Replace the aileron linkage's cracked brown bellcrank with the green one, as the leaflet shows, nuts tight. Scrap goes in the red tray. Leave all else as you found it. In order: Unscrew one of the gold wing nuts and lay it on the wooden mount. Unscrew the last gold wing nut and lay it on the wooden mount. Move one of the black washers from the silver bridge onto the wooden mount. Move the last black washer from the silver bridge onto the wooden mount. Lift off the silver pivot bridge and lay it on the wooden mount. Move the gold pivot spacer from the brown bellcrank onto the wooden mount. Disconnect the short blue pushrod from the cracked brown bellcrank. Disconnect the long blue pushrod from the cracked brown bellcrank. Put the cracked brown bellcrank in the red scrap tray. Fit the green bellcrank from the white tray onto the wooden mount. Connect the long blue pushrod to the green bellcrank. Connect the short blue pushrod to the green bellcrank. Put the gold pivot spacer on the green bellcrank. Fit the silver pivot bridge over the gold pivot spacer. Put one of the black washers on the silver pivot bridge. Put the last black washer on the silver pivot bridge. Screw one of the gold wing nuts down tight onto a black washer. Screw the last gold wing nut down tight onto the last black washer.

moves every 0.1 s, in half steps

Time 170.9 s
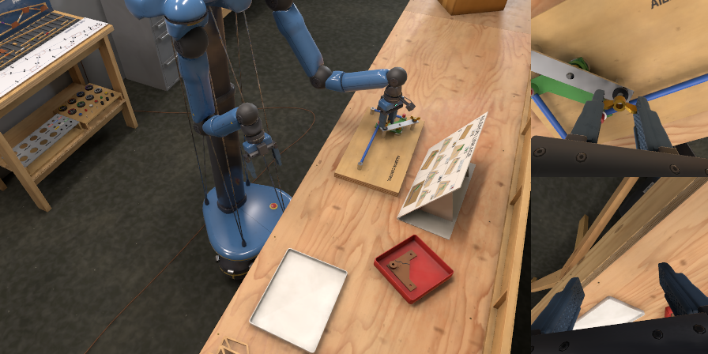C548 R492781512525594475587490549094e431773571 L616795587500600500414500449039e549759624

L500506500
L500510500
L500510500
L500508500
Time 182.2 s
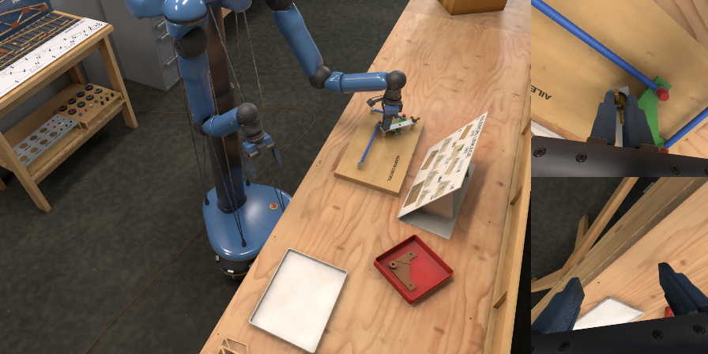C548 R492781512525594475587490549094e431773571 L616798587500600500508500600014e549760625

L500500500500562500500
L500500500500562500500
L500500500500560500500
L500500500500548500500
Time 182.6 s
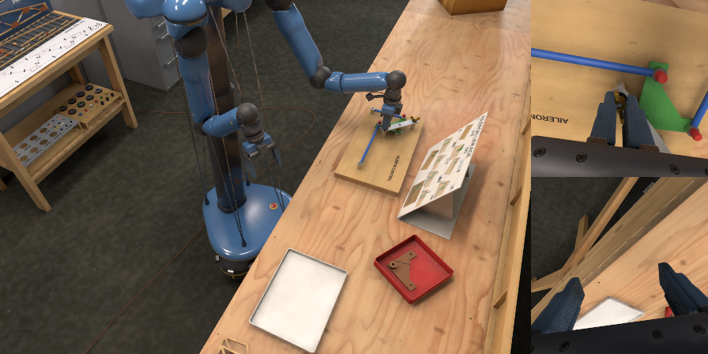C548 R492781512525594475587490549094e431773571 L616798587500600500545500589014e549760625

L500500500500532500500
L500500500500526500500
L500500500500498500500
hold
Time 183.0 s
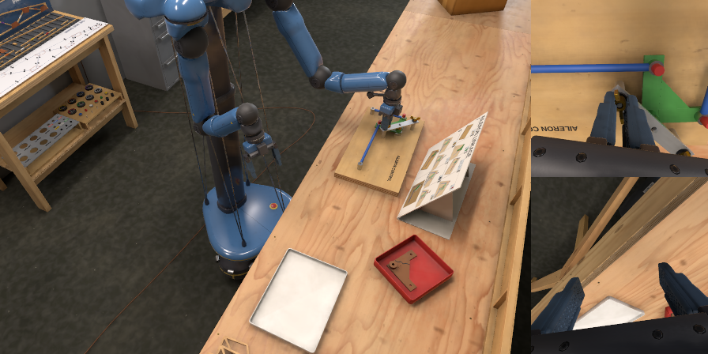C548 R492781512525594475587490549094e431773571 L616798587500600500560500580014e549760625

hold
hold
hold
L500500500500498500520
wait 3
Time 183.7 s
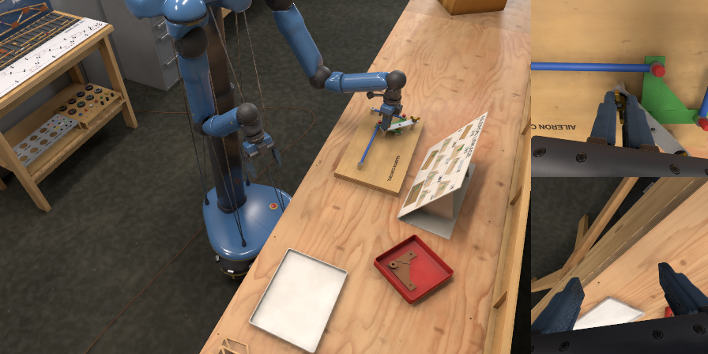C548 R492781512525594475587490549094e431773571 L616798587500600500558500581019e549760625

hold
hold
hold
L500498500497500495500
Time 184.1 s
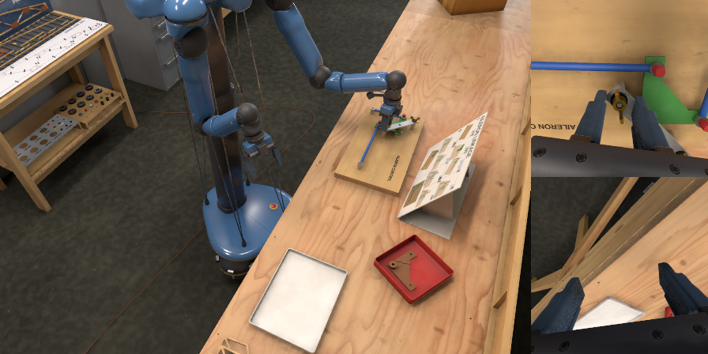C548 R492781512525594475587490549094e431773571 L616798587500600500558500581034e549760625

L497494501495500490540
L474482515494500487540
L448468529492500487540
L428464540492500485532
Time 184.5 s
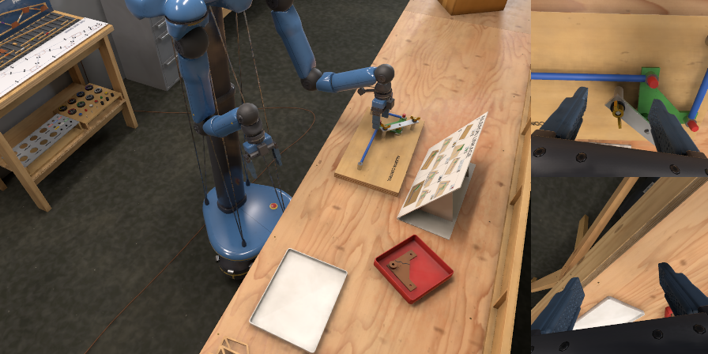C548 R492781512525594475587490549094e431773571 L609793591511599494558499581084e540765629

L419466543492500485500
L416470544492500485500
L421472543492500485500
L433476539493500489500
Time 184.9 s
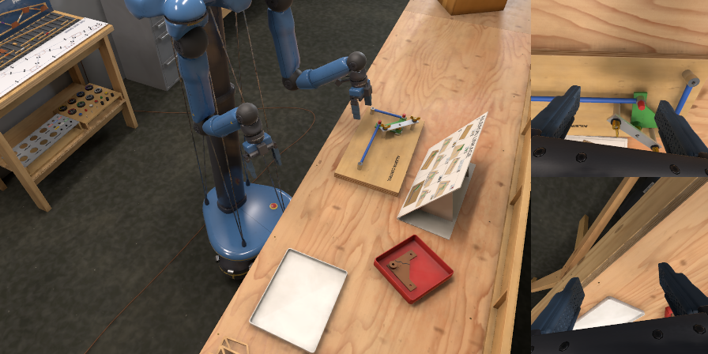C548 R492781512525594475587490549094e431773571 L591787601523597488558497582094e521772640

L448480529494500492500
L469488517
hold
hold
